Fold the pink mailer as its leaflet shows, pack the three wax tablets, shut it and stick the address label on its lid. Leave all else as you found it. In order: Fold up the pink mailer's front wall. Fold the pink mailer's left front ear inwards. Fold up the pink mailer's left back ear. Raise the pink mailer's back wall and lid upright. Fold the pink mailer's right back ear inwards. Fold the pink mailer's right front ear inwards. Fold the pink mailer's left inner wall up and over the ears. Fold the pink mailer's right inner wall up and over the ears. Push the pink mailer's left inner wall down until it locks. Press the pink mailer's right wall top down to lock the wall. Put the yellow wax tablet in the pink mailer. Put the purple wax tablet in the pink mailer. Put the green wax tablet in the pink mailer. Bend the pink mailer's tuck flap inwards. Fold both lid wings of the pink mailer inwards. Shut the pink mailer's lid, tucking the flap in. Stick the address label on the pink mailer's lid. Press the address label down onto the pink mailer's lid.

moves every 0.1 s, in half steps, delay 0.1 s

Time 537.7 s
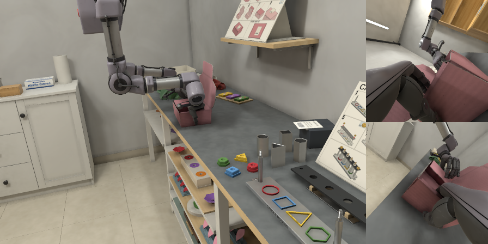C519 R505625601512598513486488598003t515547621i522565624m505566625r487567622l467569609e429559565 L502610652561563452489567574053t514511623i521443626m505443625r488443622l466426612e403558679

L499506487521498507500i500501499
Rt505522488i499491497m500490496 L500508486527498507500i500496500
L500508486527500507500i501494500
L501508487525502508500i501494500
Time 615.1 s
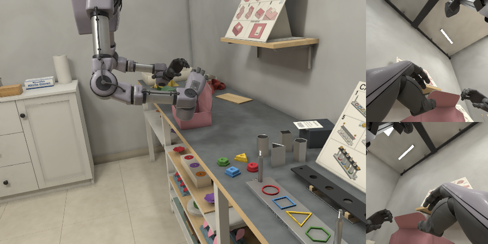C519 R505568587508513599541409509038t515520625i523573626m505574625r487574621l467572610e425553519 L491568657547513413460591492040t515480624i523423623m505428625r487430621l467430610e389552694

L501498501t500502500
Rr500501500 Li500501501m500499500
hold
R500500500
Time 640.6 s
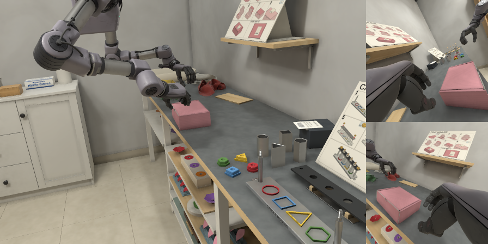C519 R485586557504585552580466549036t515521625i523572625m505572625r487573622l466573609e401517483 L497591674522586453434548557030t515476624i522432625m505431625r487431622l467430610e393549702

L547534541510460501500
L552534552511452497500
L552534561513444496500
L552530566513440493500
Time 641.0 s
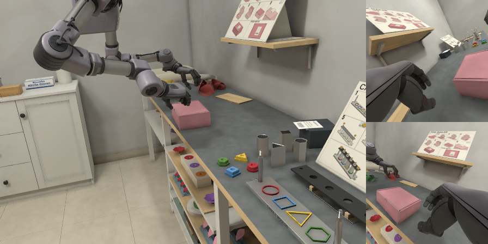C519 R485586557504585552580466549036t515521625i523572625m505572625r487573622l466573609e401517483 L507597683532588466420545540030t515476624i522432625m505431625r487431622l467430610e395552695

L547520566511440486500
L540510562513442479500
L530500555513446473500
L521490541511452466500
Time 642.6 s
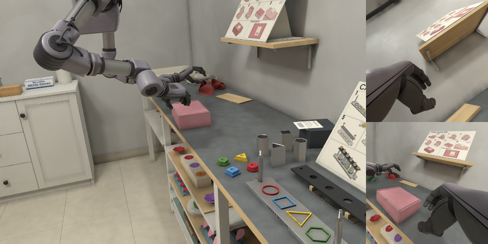C519 R485586557504585552580466549036t515521625i523572625m505572625r487573622l466573609e401517483 L520589692586549513452587493029t515476624i522432625m505431625r487431622l467430610e397559661

hold
B501499499
B503496492
B507491481
B512486468
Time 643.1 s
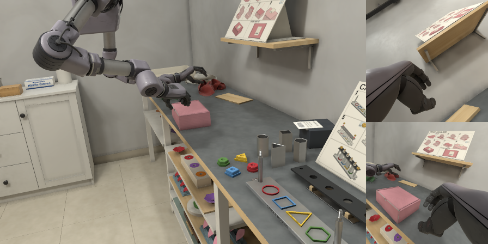C519 R485586555505585552581466548036t515521625i523572625m505572625r487573622l466573609e401517483 L522589690587549512452587494029t515476624i522432625m505431625r487431622l467430610e398559660

B517480456
B521475445
B524470437
B526467431
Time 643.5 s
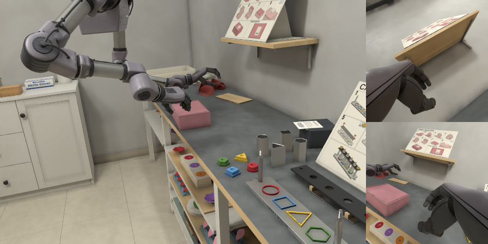C519 R486586538512585551587466536036t515521625i523572625m505572625r487573622l466573609e393517478 L542589666587549500451587500029t515476624i522432625m505431625r487431622l467430610e412559654

B528464424
B529463421
B529463421
B528463421
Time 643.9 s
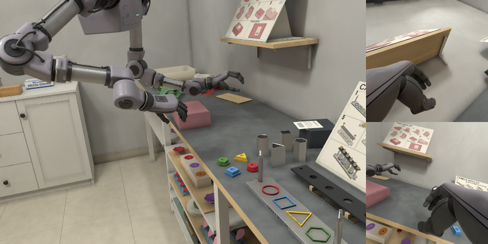C519 R483586508523585547593466516036t515521625i523572625m505572625r487573622l466573609e380517470 L565589621585549481453587511029t515476624i522432625m505431625r487431622l467430610e436559639

B527464424
B526467430
B523471438
B521474445
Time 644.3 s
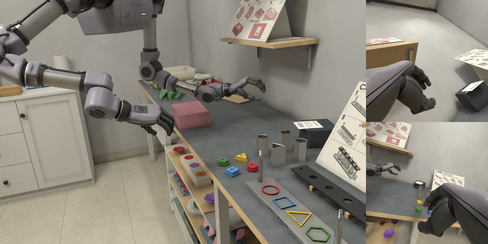C519 R473586481533585541594466496036t515521625i523572625m505572625r487573622l466573609e364517467 L578589574579549463456587521029t515476624i522432625m505431625r487431622l467430610e456559619

B517479456
B513485466
B508491479
hold
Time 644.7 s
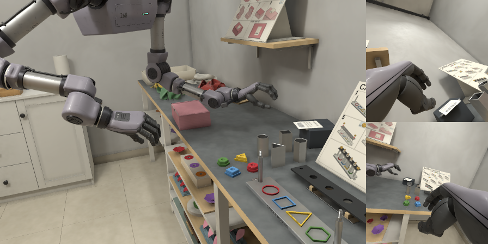C519 R465585467538585537593466484036t515521625i523572625m505572625r487573622l466573609e354517466 L580589546574549453459587526029t515476624i522432625m505431625r487431622l467430610e466559604

hold
hold
hold
hold
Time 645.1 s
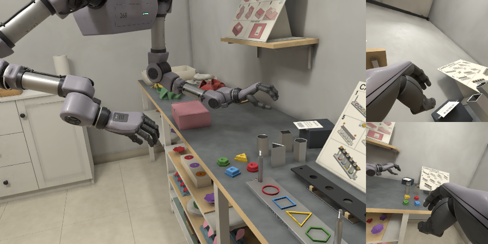C519 R465586467538585536593466484036t515521625i523572625m505572625r487573622l466573609e353517466 L580589545574549453459587527029t515476624i522432625m505431625r487431622l467430610e467559603

L518540484
L538580470500502500500
L555590462
L559578463
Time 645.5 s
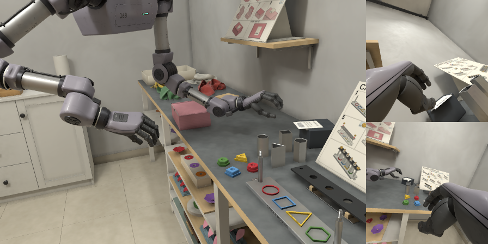C519 R465586467538585536593466484036t515521625i523572625m505572625r487573622l466573609e353517466 L585600541573548452460588527029t515476624i522432625m505431625r487431622l467430610e474560598

L561552470
L555522476
L550510482
L541504484
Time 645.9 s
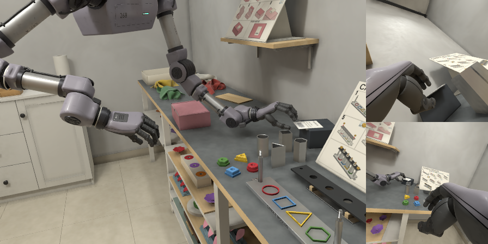C519 R465586467538585536593466484036t515521625i523572625m505572625r487573622l466573609e353517466 L598608535573548452460588527029t515476624i522432625m505431625r487431622l467430610e494558587

L523500492
L507500499
hold
hold
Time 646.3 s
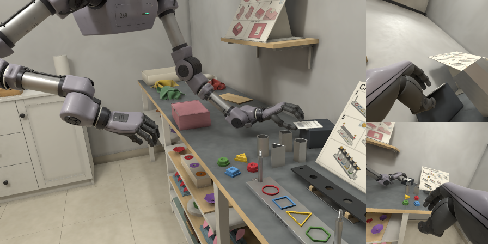C519 R465586467538585536593466484036t515521625i523572625m505572625r487573622l466573609e353517466 L602609534573549452460587527029t515476624i522432625m505431625r487431622l467430610e501555583

Lt500499500i500502500m500502500r500502500l500502500
Lt500496500i500505500m500505500r500505500l501505500
hold
Lt500496500i500505500m500505500r500505500l501506500
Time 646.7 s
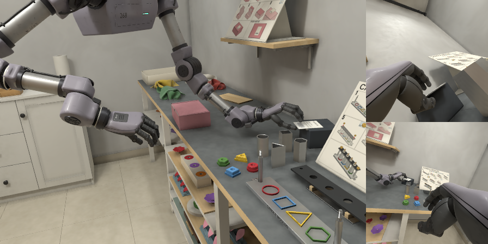C519 R465586467538585536593466484036t515521625i523572625m505572625r487573622l466573609e353517466 L602609534573549452459587527024t515474624i522434625m505434625r487434622l468433610e501556583

Lt500496500i500505500m500505500r500505500l501506500
Lt500496500i500505500m500505500r500505500l501506500
Lt500496500i499505500m500505500r500505500l501507500
Lt500496500i499505500m500505500r500505500l501507500
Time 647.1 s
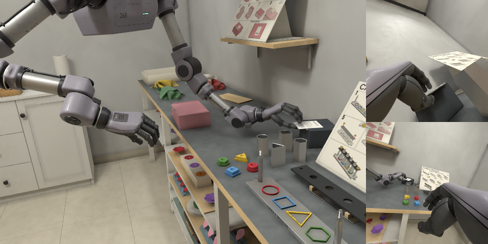C519 R465586467538585536593466484036t515521625i523572625m505572625r487573622l466573609e353517466 L602609534573549452459587527014t515469624i522440625m505440625r488439622l469440610e501556583

Lt500496500i499505500m500505500r500505500l501507499
Lt500496500i499506500m500505500r500505500
Lt500496500i499506500m500505500r500505500
Lt500496500m500504500r500504500l500501500
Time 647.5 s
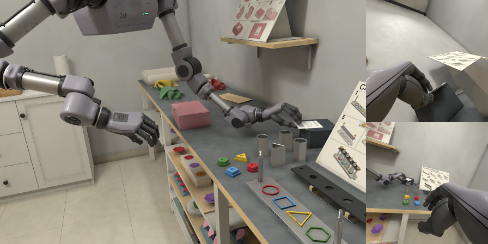C519 R465586467538585536593466484036t515521625i523572625m505572625r487573622l466573609e353517466 L602609534573549452459587527003t515465624i521446626m505446625r489445622l471447609e501556583

Lt500497500i500502499m500501500r500503500
Lt500496499i500504499m500501499r500505500l501504500
Lt501491497i500505498m500502498r500505500
Lt501488495i500506497m500503498
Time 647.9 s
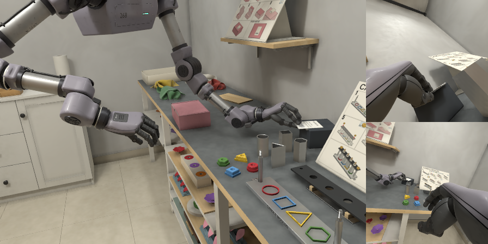C519 R465586467538585536593466484036t515521625i523572625m505572625r487573622l466573609e353517466 L602608534573549452460587527001t515464625i521449626m505448626r489450622l471449609e501556583

Lt501489496i499507497r500503499
Lt501490497i499509497m500504499r500503498
Li499510497
hold
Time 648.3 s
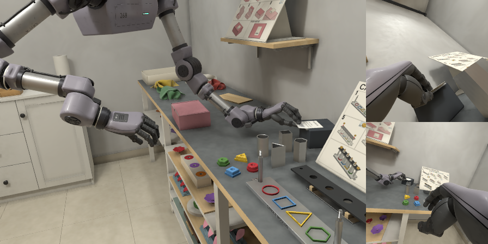C519 R465586467538585536593466484036t515521625i523572625m505572625r487573622l466573609e353517466 L602608534573548452460588527000t515461624i521448626m505449625r489452622l472451609e501556583

Lr500502499
hold
hold
hold
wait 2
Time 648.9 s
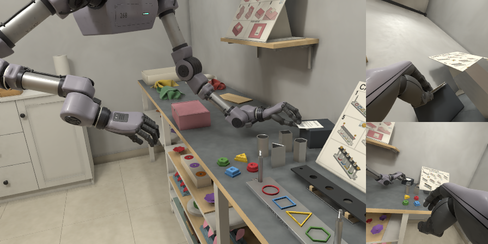C519 R465586467538585536593466484036t515521625i523572625m505572625r487573622l466573609e353517466 L602608533573548452460588527000t515462624i521449626m505449625r489452622l472452609e501555583

hold
L494502500
L492498500
L490494501
L487492501
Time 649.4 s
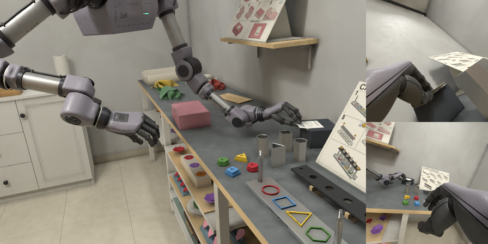C519 R465586467538585536593466484036t515521625i523572625m505572625r487573622l466573609e353517466 L603608533573548452460588527000t515462624i521449626m505450625r489453621l472452609e500556583

L487488501
L489482500
L487480501
L484480501i500506498m500502499
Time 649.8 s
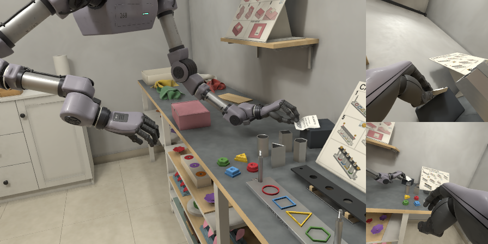C519 R465586467538585536593466484036t515521625i523572625m505572625r487573622l466573609e353517466 L600605534573549452459587527000t515460624i521451625m505450625r489454621l472452609e495557586

L479474501
L473466501
L469464503
L469462503
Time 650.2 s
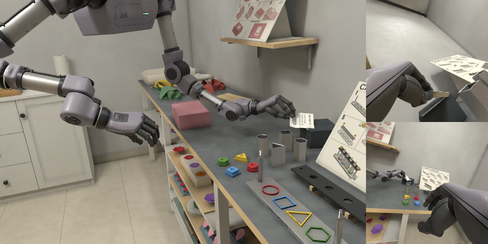C519 R465586467538585536593466484036t515521625i523572625m505572625r487573622l466573609e353517466 L596599534573549452459587527000t515460624i521451625m505450625r489454621l472452609e487559590

L466448503
L466436503
L479454501
hold
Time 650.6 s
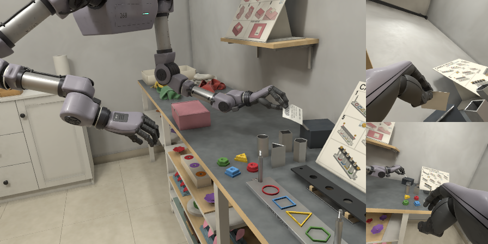C519 R465586467538585536593466484036t515521625i523572625m505572625r487573622l466573609e353517466 L589589534573549452459587527000t515460624i521451625m505450625r489454621l472452609e475560593

hold
hold
B499500501
B498497506
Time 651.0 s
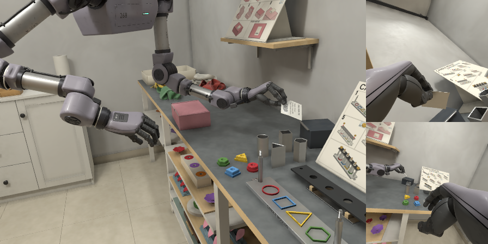C519 R465586467538585536593466484036t515521625i523572625m505572625r487573622l466573609e353517466 L588587534573549452459587527000t515460624i521451625m505450625r489454621l472452609e474560594

B495492516
L499500499 B491486529
B487480541
B484474552
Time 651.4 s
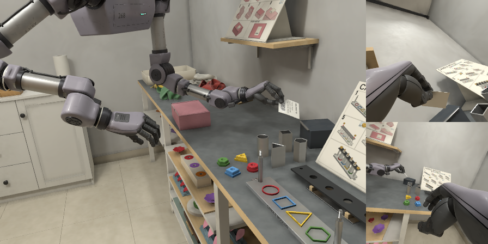C519 R465586466536585538593466488036t515521625i523572625m505572625r487573622l466573609e353517461 L586587539575549455458587525000t515460624i521451625m505450625r489454621l472452609e469560594

B482469560
B480465568
B479462574
B478460578
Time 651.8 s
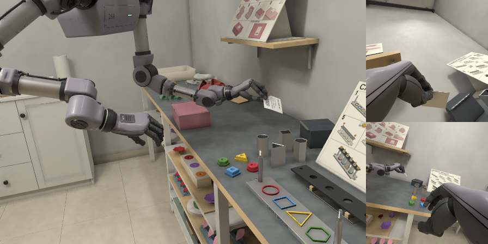C519 R467586465529585544594466504036t515521625i523572625m505572625r487573622l466573609e358517441 L573587558581549468455587518000t515460624i521451625m505450625r489454621l472452609e449560591

B477459579
B477458582
B477459580
B479463574
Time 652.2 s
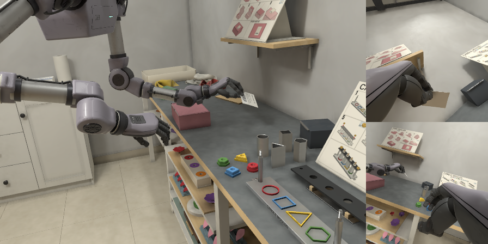C519 R470586464518585549590466526036t515521625i523572625m505572625r487573622l466573609e370517415 L552587578587549488452587507000t515460624i521451625m505450625r489454621l472452609e423560582

B480465570
B482468563
Lt503491497 B484473552
B487478543
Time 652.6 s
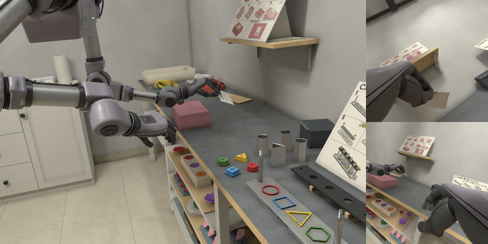C519 R473586463508585552583466544036t515521625i523572625m505572625r487573622l466573609e385517394 L530587592587549506451587497000t515460624i521451625m505450625r489454621l472452609e403560570

B490484533
B494490520
B497496508
hold
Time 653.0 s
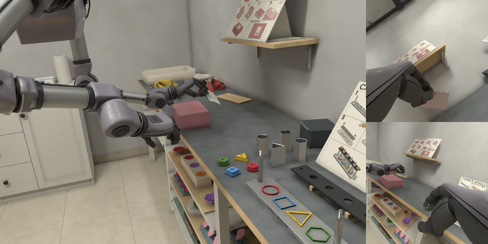C519 R475586463502585552578466552036t515521625i523572625m505572625r487573622l466573609e394517386 L518587597586549515452587492000t515460624i521451625m505450625r489454621l472452609e394560562

hold
hold
hold
hold
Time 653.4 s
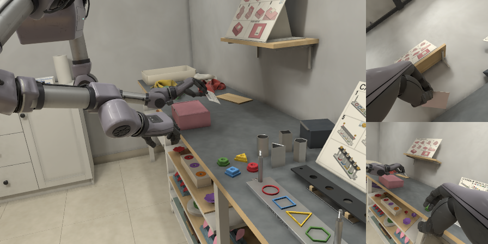C519 R475586463502585552578466552036t515521625i523572625m505572625r487573622l466573609e394517385 L518587597586549516452587492000t515460624i521451625m505450625r489454621l472452609e394560562

hold
L476498530475506500500
L452498559451512501500
L438498576439516501500
L442498572439516501500
